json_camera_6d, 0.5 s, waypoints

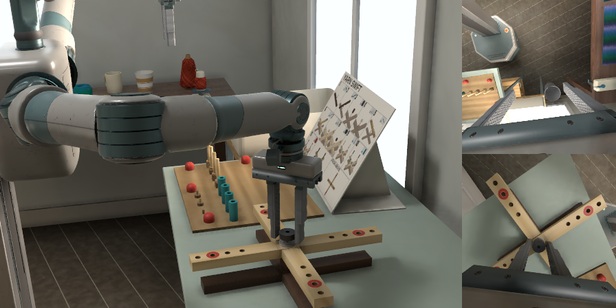R 114 160 1217, 4 94 35, -87 -14 48, 42. L -206 -384 2020, 4 94 34, -19 -33 93, 128. Base. Camera 673, -4 -94 -34
{"right": {"position": [0.114, 0.160, 1.217], "rotation": [-0.497, 0.319, -0.807, -0.867, -0.140, 0.478], "gripper": 0.042}, "left": {"position": [-0.206, -0.384, 2.020], "rotation": [-0.982, 0.099, -0.161, -0.185, -0.331, 0.925], "gripper": 0.128}, "base": [0.000, 0.000, 0.000]}

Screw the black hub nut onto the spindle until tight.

{"right": {"position": [0.114, 0.160, 1.217], "rotation": [0.475, 0.286, -0.832, -0.879, 0.193, -0.435], "gripper": 0.042}, "left": {"position": [-0.206, -0.384, 2.020], "rotation": [-0.982, 0.100, -0.161, -0.185, -0.331, 0.925], "gripper": 0.128}, "base": [0.000, 0.000, 0.000]}
